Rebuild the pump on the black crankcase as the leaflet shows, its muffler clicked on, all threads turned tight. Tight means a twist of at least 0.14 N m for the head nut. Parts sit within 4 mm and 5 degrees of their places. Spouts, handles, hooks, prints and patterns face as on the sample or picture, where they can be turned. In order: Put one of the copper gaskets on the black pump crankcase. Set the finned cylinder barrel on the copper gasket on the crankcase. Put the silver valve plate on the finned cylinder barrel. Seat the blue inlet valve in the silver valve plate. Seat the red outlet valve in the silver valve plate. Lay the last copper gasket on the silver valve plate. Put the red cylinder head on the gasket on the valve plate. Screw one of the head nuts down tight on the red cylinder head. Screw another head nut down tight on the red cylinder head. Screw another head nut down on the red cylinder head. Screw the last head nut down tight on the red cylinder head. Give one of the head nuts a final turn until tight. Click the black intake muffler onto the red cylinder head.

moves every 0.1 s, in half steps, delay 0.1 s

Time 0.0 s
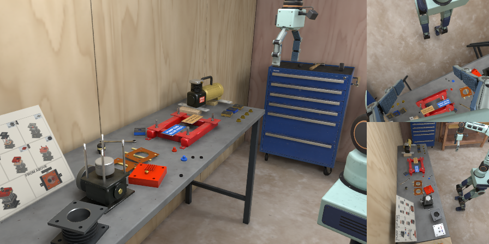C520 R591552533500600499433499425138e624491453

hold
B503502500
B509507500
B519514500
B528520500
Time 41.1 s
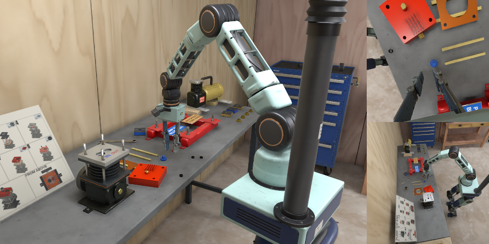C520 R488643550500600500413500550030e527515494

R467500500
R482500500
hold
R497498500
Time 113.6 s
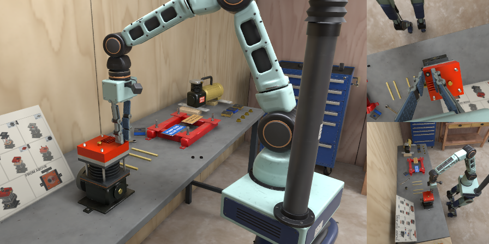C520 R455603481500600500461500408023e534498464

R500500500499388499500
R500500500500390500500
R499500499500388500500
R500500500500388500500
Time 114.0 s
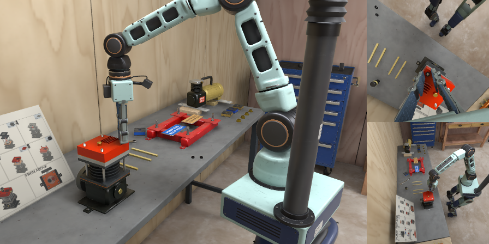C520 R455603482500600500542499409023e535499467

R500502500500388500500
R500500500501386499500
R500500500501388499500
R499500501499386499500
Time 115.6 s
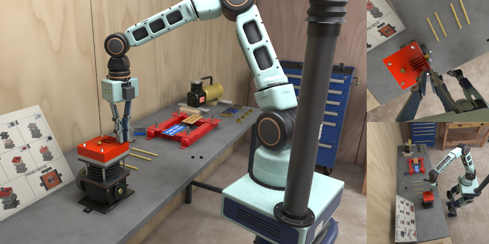C520 R455603481501600500568500573012e537502479

R500500500500568500500
R500500500500590500500
R501500501500598500500
R501500501500604500500
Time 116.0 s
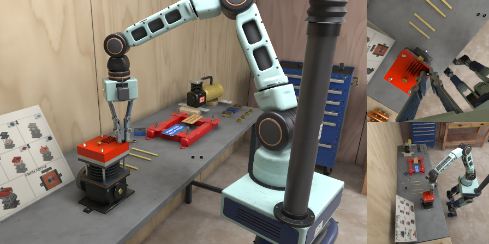C520 R455603481501600500595499530012e536501476

R503500500500606500500
R503500500500606500500
R503500500500604500500
R503500500500604500500
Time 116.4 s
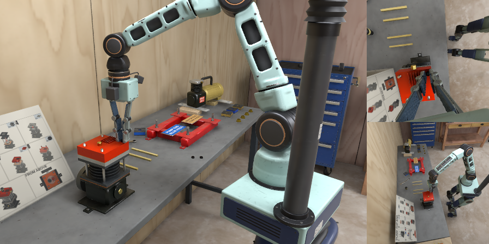C520 R455603481501600499589499454012e535500472

R503500500500604500500
R503500500500606500500
R503500500500606500500
R503500500501604499500
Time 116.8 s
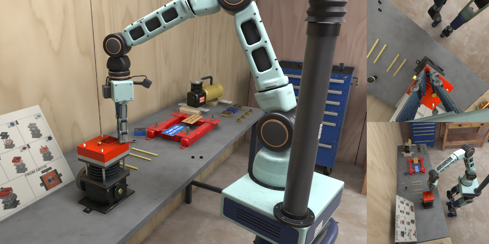C520 R455603482500600499531499405012e535499468

R504500499501606499500
R504500499500606500500
R504500499500606500500
R504500499500606500500
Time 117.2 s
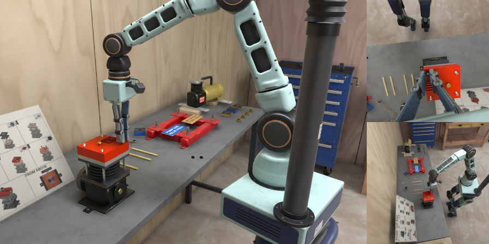C520 R455603482500600499455500411012e534498464

R503500497500604500500
R503500497500604500500
R503500497500606500500
R503500497500606500500
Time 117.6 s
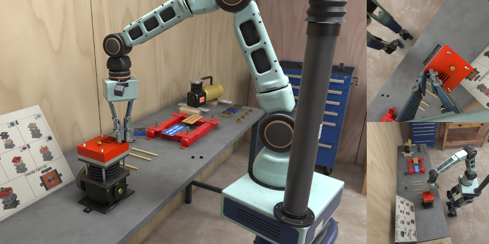C520 R455603482500600500405500469012e533498461

R503500497500602500500
R503500497500596500500
R503500497500588500500
R501500499499576499500
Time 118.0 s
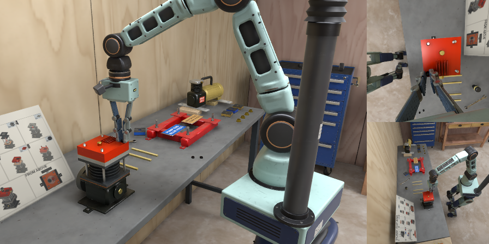C520 R455603482500600500408500540012e532498458

R501500499499566499500
R501500499500556500500
R501500499500544500500
R501500499500526500500
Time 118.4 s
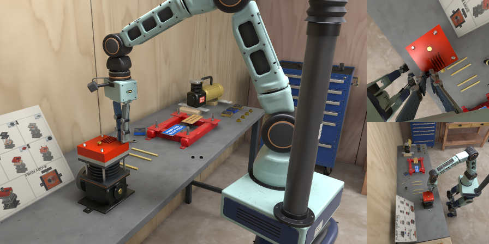C520 R455603482500600500438501579012e531498456

hold
hold
R501500499500518500500
R501500499500534500500
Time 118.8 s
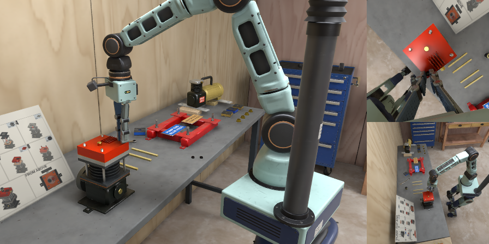C520 R455603482500600500442500582012e531498456

R501500499500544500500
R501500499499548499500
R501500499499546499500
R501500499500540500500
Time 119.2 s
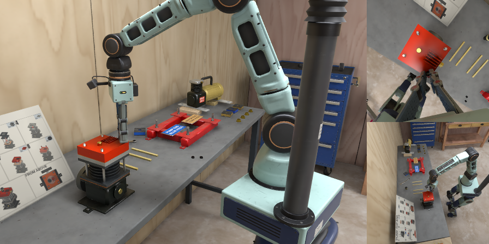C520 R455603482501600500470501596012e531498455

R501500499500526500500
hold
hold
hold
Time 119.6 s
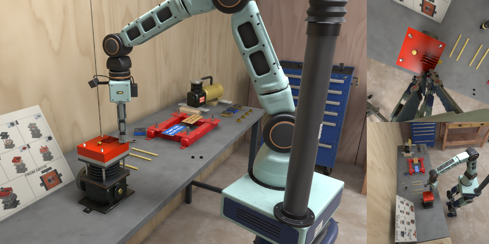C520 R455603482501600500485500599012e531498454

R501500499500500500511
hold
R500500500500492500500
R499500501500466500500
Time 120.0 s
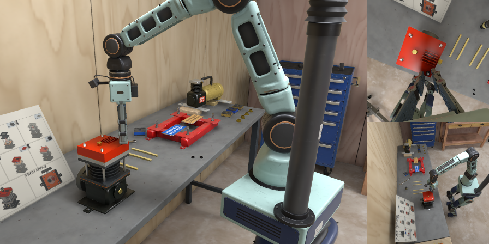C520 R455603481501600500484500599023e531498454

R500500500500436500500
R500498500500416500500
R500498500500404500500
R499500501500398500500
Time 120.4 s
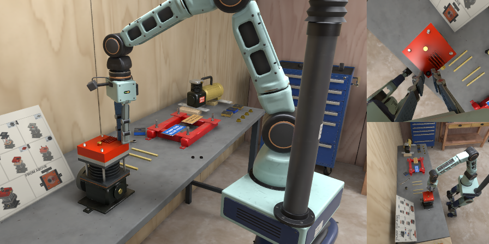C520 R455603481500600500439501579023e531498456

R500502500500396500500
R500500500499398499500
R500500500500398500500
R500500500500398500500
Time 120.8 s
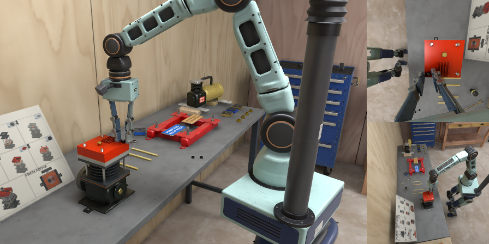C520 R455603481501600499401501514023e532498458

R500500500500402500500
R500500500500408500500
R500500500500422500500
R500500500500454500500
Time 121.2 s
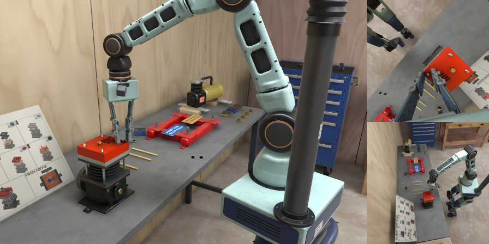C520 R455603481500600500415500447023e533498461

R500500500500484500477
R500500500500500500500
R500500500500504500500
R500500500501504499500
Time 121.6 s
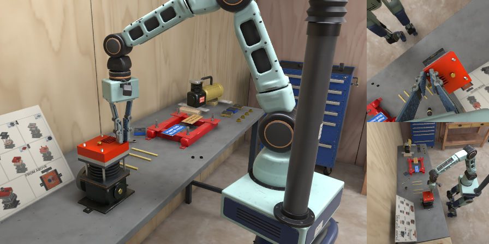C520 R455603481500600499423500437012e533498462

hold
hold
hold
hold
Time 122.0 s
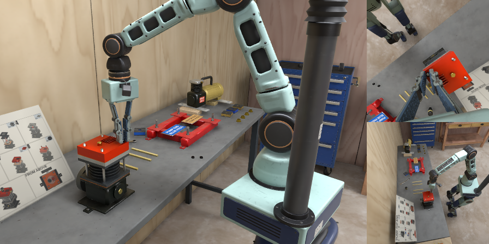C520 R455603481501600500422501437012e533498461

R501500501500512500500
R501500501500522500500
R501500501500528500500
R501500501500532500500
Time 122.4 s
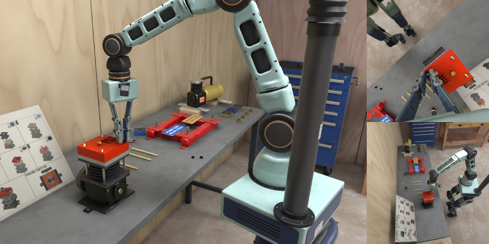C520 R455603481501600500417501445012e533498461

R501500501500530500500
R501500501500526500500
R501500501500518500500
hold
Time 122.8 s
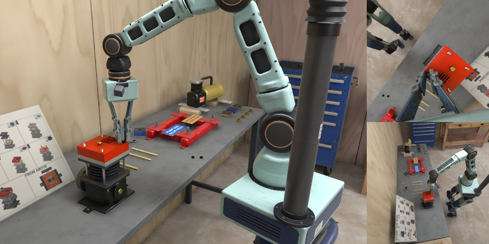C520 R455603481501600500408500460012e533498461

hold
R501500501500512500500
R501500501500522500500
R501500501500526500500
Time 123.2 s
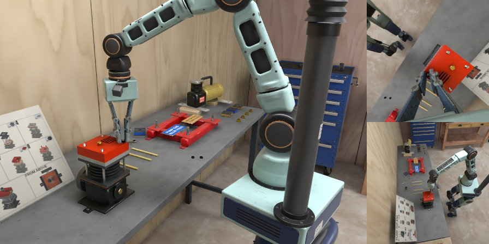C520 R455603481501600500406500466012e533498460

R501500501500526500500
hold
hold
hold
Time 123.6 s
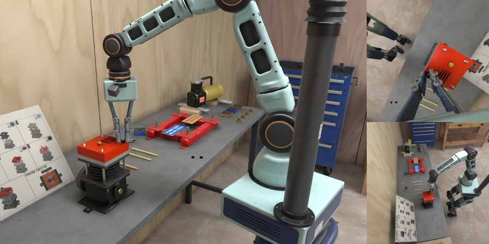C520 R455603481500600499403500477012e533498460

R501500501500504500511
hold
hold
hold
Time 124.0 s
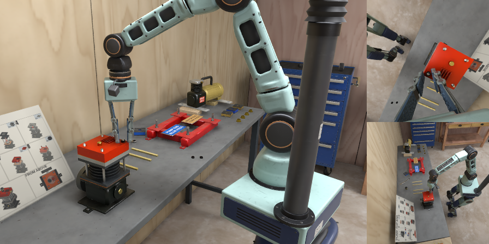C520 R455603482500600499402500478023e533498460

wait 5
R499500499
hold
hold
hold
R503480503
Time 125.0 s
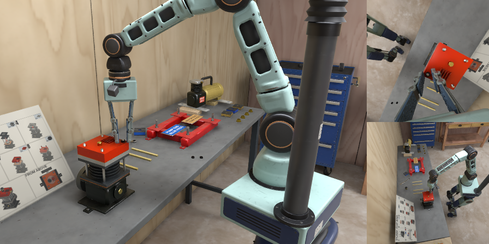C520 R455603481500600499402500479023e532498460

R508462509501498499500
R531470534500488500500
R555494558500478500500
R564518571500474500500
